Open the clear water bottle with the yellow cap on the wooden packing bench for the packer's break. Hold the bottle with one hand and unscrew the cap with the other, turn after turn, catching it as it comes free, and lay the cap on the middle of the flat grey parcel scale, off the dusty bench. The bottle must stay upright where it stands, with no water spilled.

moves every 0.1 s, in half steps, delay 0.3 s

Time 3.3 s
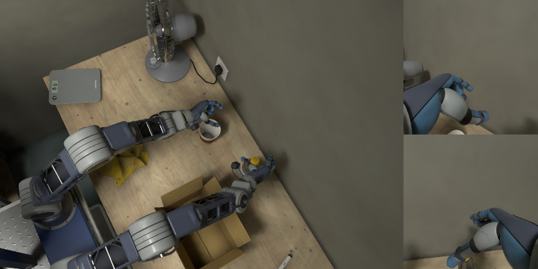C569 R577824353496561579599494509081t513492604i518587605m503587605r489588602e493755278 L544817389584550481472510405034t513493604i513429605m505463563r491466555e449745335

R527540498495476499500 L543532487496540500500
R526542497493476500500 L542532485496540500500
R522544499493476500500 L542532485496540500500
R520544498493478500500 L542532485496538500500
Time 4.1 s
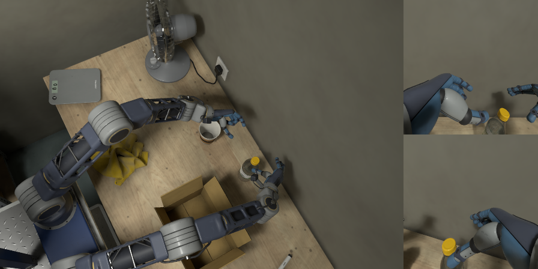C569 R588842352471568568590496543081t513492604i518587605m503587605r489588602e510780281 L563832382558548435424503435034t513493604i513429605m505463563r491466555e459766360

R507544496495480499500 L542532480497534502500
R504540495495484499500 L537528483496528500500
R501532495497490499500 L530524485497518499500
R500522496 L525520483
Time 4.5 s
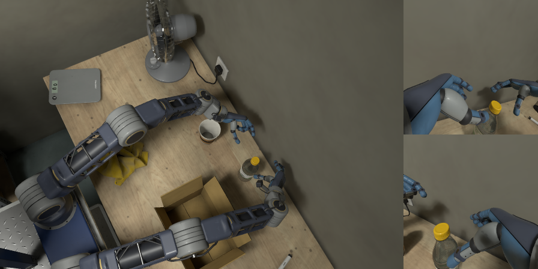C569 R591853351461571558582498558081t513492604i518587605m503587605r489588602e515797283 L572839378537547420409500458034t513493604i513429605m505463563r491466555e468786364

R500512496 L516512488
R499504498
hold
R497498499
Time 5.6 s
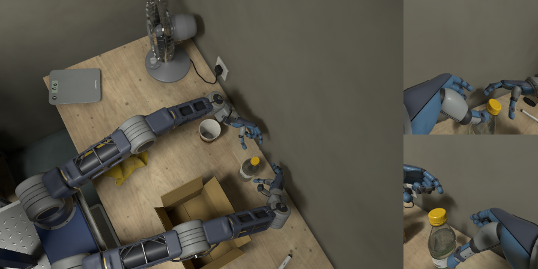C569 R591859350459572556579498561081t513492604i518587605m503587605r489588602e517804283 L577844375531545416406500466034t513493604i513429605m505463563r491466555e473799364

R487508505500498500500t500501501i500499500r500498500 L499500487500504500500
R477518511500496500500t500510503i500494502m500497501 L500504472
R468530521500494500500t500501500i500499500m500499500 L503510457500506500500
R464538526500492500500t500512502i500493501m500496500r500495500 L505514449500508500500
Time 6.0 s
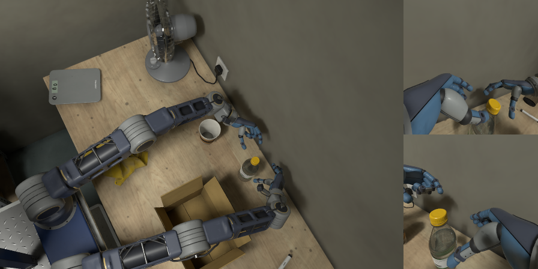C569 R591859350459572556579498561081t513492604i518587605m503587605r489588602e517804284 L577844374530545416406500466034t513493604i513429605m505463563r491466555e473799364

R464544530500490500500t500500499i500499499 L507520448500508500500
R469542530500492500500i500501499m500496500r500495500 L509520451500508500500t500494500i500506500
R473532525500494500500t500498499i500504498m500495500r500495500 L507516461500506500500
R480522517500496500500i500504498r500495500 L505512472500504500500
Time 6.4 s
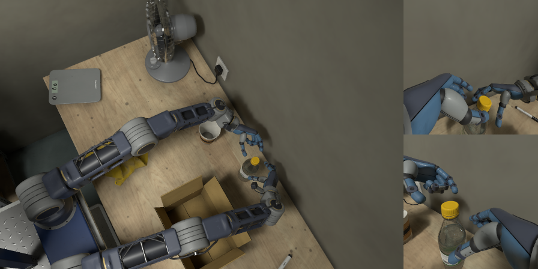C569 R585866355456572554576498565070t513499605i518580607m503584605r490584602e516805286 L578847365526545415404500471034t513493604i513429605m505463563r491466555e475799360

R488510507t500500499i500507498m500495500r500495500 L501506486t500496500i500505500
Rt500502500m500495500r500495500 L499500494t500496500i500505500
R497498499t500504500i500507498m500495500r500495500
R499498498m500495500r500495500 Lt500496500i500504500
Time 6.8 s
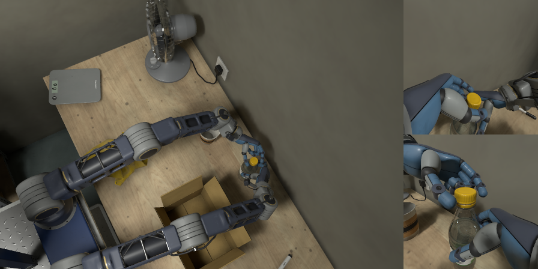C569 R580873360453572552573498568068t513499605i517580607m503579605r490578602e515808289 L580851358523545414403500475026t513487604i513435605m505463563r491466555e477801358

Rt500503500m500495500r500495500 Lt500496500i500504500
Rt500511500i500495501m500496499r500503500 Lt500496500i500504500
Rt501531497i500483503m500491499 Lt500496500i500504500
Rt503548488i499473502m500486497 Lt500495500i500504500
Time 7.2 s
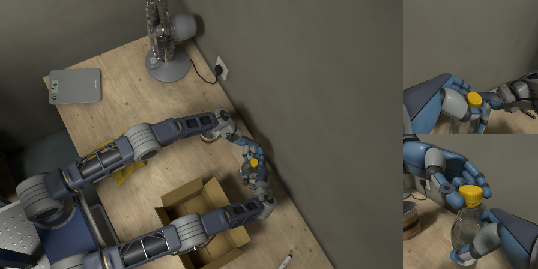C569 R580873360454572552573498568066t513501605i517585605m503575606r490572602e515808289 L580851358523545414403500475019t513483605i513440605m505463563r491466555e477801358

Rt503547487i500477501m500484497r500501500 Lt499500500i500501500
Rt503548485i500476499m500482496r500493500 L497498499t501483495i502517495m500500498r500500499
Lt504466486i506532485m500500497r500500498
Ri500479498r500493500 Lt506456475i508541474
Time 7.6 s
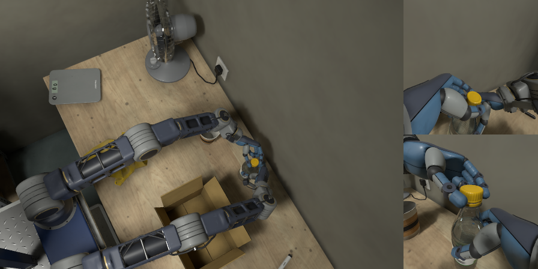C569 R580873360453572552573498568056t513506605i517577607m503573605r490575602e515808289 L580851358523545414403500475015t513480605i513442606m505463563r491466555e477801358

Ri500482499m501481496r500499500 L497496499500494500500m500500498r500500498
L497496499500484500500t505457475i508538475m500500498r500500498
L497494499502472499500m500500498r500500498
R499496498500500500500r500493499 L496494500502464499500m500500498r500500498
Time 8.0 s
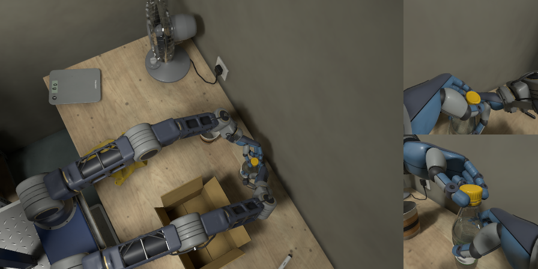C569 R580873360453572552573498568052t513508605i518572607m503573605r490571602e515808289 L580851358523545414403500474010t514477604i514447604m505462558r491466553e477800358

L496494500502460499500r500500498
L496496500500458500500
Rt504544485i499482499m500479496r500496500 L497496499500458500500m500501500r500499498
L497496499501460502500
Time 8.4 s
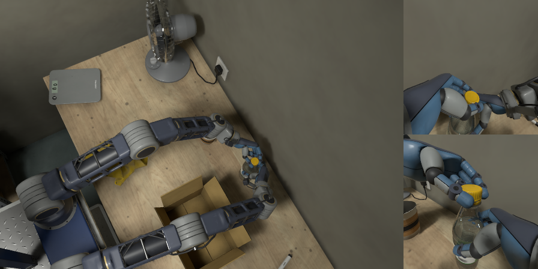C569 R580873360453572551572499569052t512509605i518573607m504574605r490572602e515808289 L580851358540545420411500455009t513475603i514447604m505460555r491466551e474788357

Rt506544485r500493500 L497496499503460501500
L497496499503458501500t508459475r500499498
L497498499501456502500
L497498499500456500500i506534477
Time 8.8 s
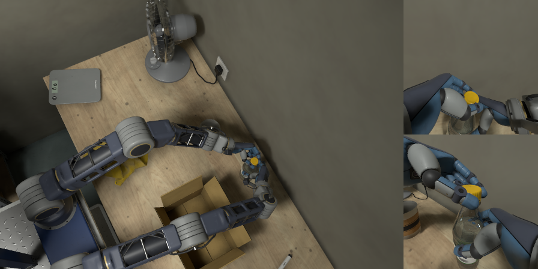C569 R580873360453572551572499569052t510509605i518573607m504574605r489573602e515809289 L581851358561545434427499432010t512476604i515449604m505459555r491465549e473780352

Rt509544485m500479495r500492500 L498498501502456499500
L498498501502458499500e523500396
Rt511544485 L497498499500464500500t509456474i506531478r500499500
L497498499500472500500
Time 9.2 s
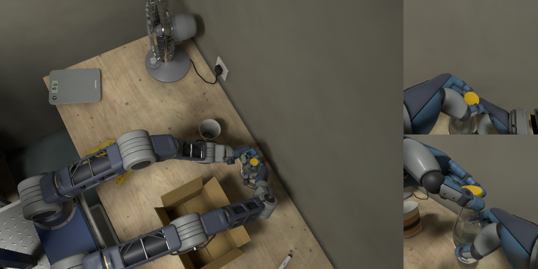C569 R579873360452572550571499570052t508509604i518572607m504574606r490574602e515809289 L581851358576545454449500414010t511478604i515452604m505459555r491464547e476775336

L497498499500480500500
Rt511545485i498484499 L497496499502484499500
L497496499502486499500
L497496499501488502500
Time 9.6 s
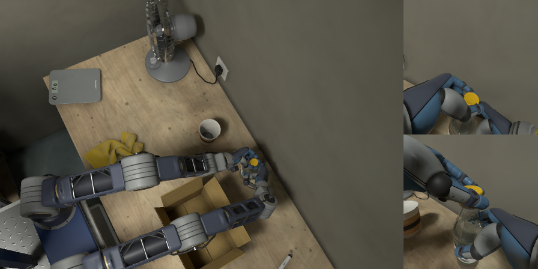C569 R580873360452572550571499570052t510509604i519572607m504574605r490573602e515809289 L582851358584545471467500406010t512478604i515453604m505459554r491464547e479776324

Rt508545484i498484499m500480496r500495500 L496496498t507457475m500502500
Rr500501500
hold
hold
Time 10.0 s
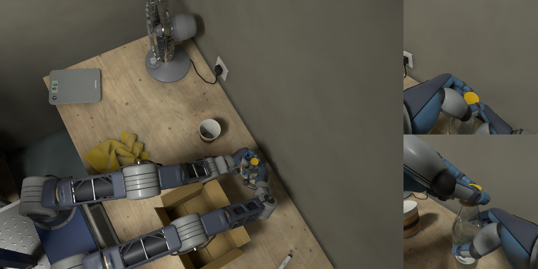C569 R580873359453572551572498569052t515508605i517572607m503573605r489571602e515808289 L582851359586545477474500403009t515477604i514452604m505460553r491463547e480777319

Rt504545484r500495500 L497498499500500500500
hold
hold
Rt503545485r501500500 Lt503458475m500502500
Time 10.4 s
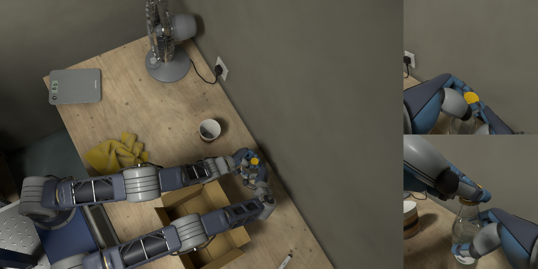C569 R580873360454572552573497569052t516508605i517572607m503573605r489572602e515808289 L582851359586545478475501403008t517476604i514452604m505460553r491463547e480778318

Lt502461479i506529481m500501500
Rt502540489i499487500m501482497r501499500 L494496494498502501500t500481493i502514493
Rt501536491i499490500m501483497r500496500 L493494492498504501500t500501500i500499500m500500501
Rt501534492i499491500m501484497 L494494494498506501500t500502500i500498500
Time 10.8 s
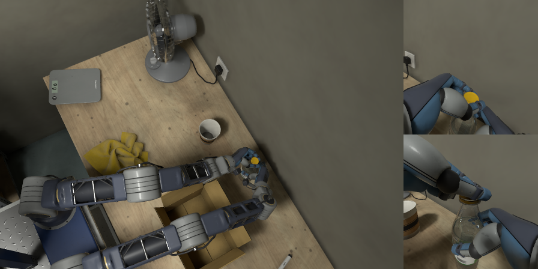C569 R580873360454572552573498568052t516508605i517572607m503573605r489572602e515808289 L582851360587545478475501403007t518476603i514452604m505460553r491463547e480778318

Rt501533493i499492500m500485498 Lt500504500i500497500
Rt501532494i500493501r501498500 L495496496501506506500t498512500i500488500m500502503r500501503
Rt501531494 L495496499504508514500t496515500i499481500m500503506r500501504
Rt500530494r501497500 L496496500508512521500t496511501i499480500r500501504
